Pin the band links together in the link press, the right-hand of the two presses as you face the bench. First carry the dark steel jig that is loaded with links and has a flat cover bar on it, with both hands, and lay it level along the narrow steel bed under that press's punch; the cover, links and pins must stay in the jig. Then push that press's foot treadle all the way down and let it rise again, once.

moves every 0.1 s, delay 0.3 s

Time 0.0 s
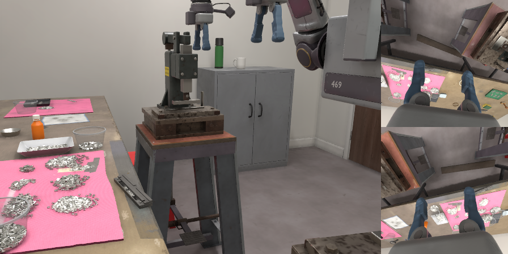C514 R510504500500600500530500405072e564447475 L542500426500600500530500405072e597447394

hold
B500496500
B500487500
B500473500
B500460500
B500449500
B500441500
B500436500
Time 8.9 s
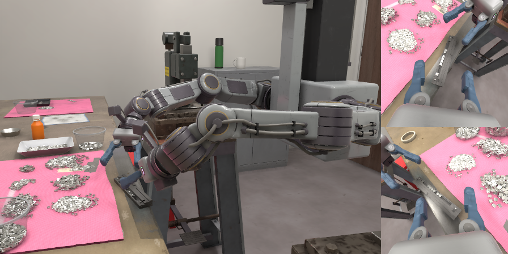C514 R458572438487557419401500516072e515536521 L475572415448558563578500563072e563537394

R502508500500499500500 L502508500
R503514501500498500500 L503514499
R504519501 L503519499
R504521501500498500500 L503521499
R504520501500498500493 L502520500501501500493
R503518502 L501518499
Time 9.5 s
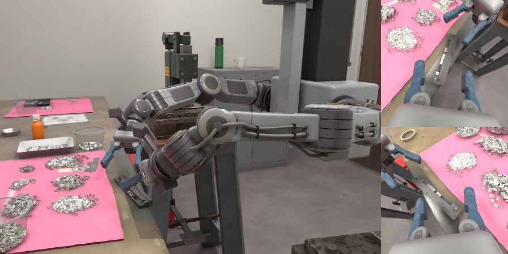C514 R459575438488557419401500515072e515537521 L475575415448558563578500563072e564539393

R503515503500498500486 L501515499500502500486
R504510505500496501500 L500511498499504501500
R505506508500493501491 L500506498499505501491
R507503510500490502500 L500503497499507501500
R507501512500489502492 L500500497500508501492
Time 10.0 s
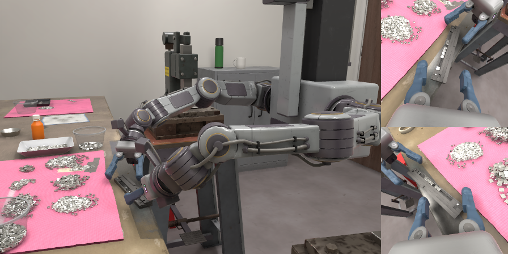C514 R460582439490557419401500512058e514540522 L476582415449557564579500562058e563542393

R508501513500488502500 L500500496500509502500
R508501513500489501500 L501500496499509502500
R508500512499489501500 L501500496499508502500
R507500511499490501500 L501500496499507502500
R506500509499492501500 L500500497499506501500
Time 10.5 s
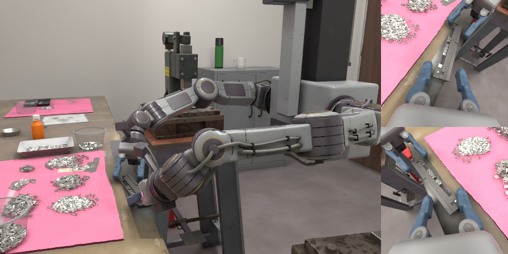C514 R463583443499557418400497499046e513540526 L476583414455557569584502554046e559542397

R504501507500494501500 L501501498499505501500
R503502504500495502500 L500502499499504502500
R502503502500496502500 L501503500499504502500
R502504501500497503500 L501503500499503503500
R502504501499497502500 L501503500
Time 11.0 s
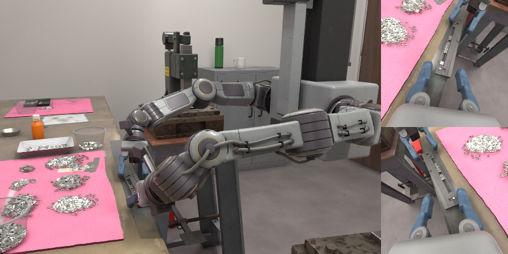C514 R465583446507556418401496488046e512541528 L476583412460557572589504546046e556542400

hold
R501502500500499501500 L500502500500501501500
hold
R500501500500500500460 L500501500500500500460
R500500500500500500460 L500500500500500500460
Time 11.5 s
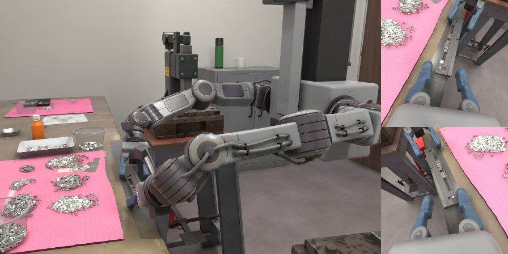C514 R465584447509556418402493484046e512543528 L476584412461556573590507543046e556543400

R500500500500500500460 L500500500500500500460
R501501500500500500461 L500500500500500500460
R501501500 L501500500500500500463
hold
hold
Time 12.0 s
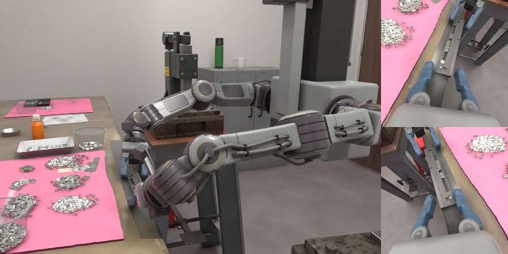C514 R465584447509556418402492484031e512542528 L476584412461556573590508543033e556543401

hold
hold
hold
hold
hold
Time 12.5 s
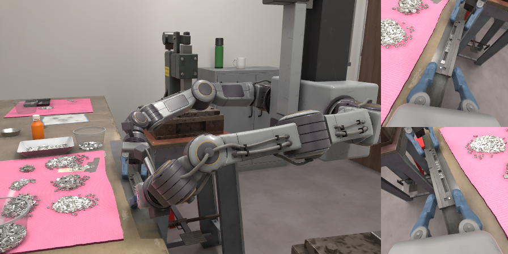C514 R465584447509556418402492484030e512542528 L476584412460556573590508543030e556543400

hold
L502500499
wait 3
R501497500 L501496499
R501492500 L501492499
R502486501500501500500 L502485500
R503481502 L502481501500501500500
R507479504500503500500 L505480503500502500500
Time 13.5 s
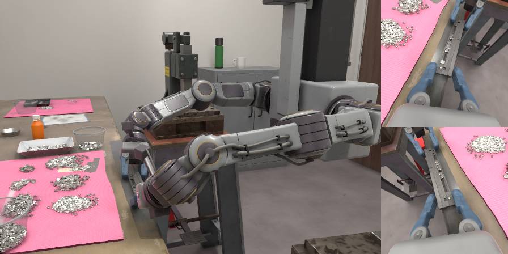C514 R466584447509556418402492484030e512542528 L476584412461556573590508543030e556543400

R513480506500504500500 L510480504500504500500
R522480509500506500500 L516480507500506500500
R530480512500508499500 L521480509500508500500
R536479515500510499500 L524480512501510500500
R540479517500511499500 L527480514501512500500
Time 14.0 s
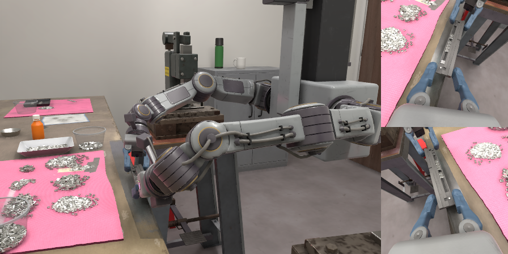C514 R468577448507556418401492487030e513530532 L478577413462557573591508540030e559538398

R543480518500511499500 L528480514501512500500
R544481518500511500500e529452521 L529481515500512500500
R545482517500512500500 L529483515500512500500
R546484517501512500500 L529485515500512500500
R547486517500512499500 L530487515501512500500
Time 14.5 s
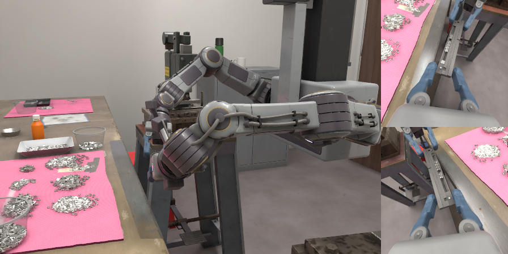C514 R483570453495556417400492501030e521509542 L488570418473556578596508527030e565531394

R547489517500512499500 L530489516501512500500
R547492516500512499500 L530491516501512500500
R547494516500512499500 L530494517500512500500
R547497516500512499500 L530496517500512500500
R547498515500512499500e531482505 L530498517500512500500
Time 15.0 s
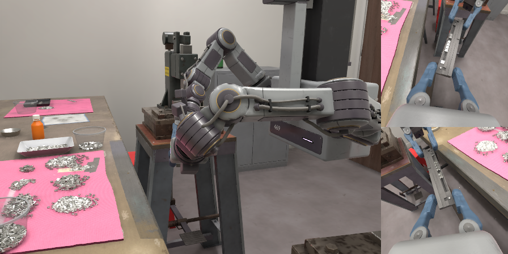C514 R500564460481556419402492518030e534495548 L500564424487557581599508510030e570526391

R542499513500511500500e525486505 L527499516501510500500
R537500511501509500500e519490504 L523500513501509500500
R527500509500507500500e513493502 L517500510501506500500
R519500506e509496500 L512500507501504500500
R511500504500503500500e505498500
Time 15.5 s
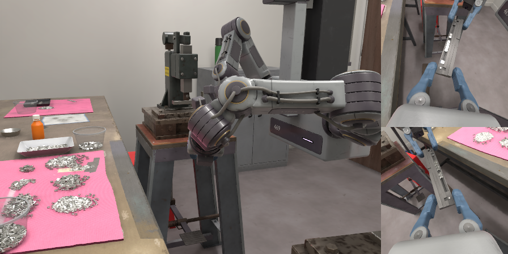C514 R519563466467556424407492535030e545488550 L512563431502557582599508492030e575523389

L503499502
hold
R501500500500500500500
hold
hold
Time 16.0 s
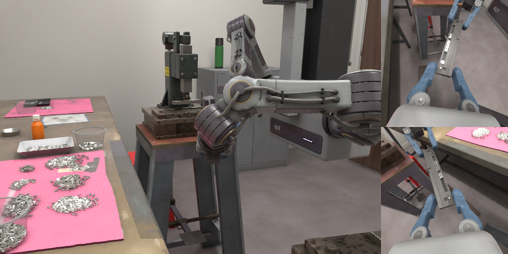C514 R524563468464556426408492539030e547487550 L516563433506556582599508488030e576523388

B500500498
B500499491
B500497481
B500495471
B500493462
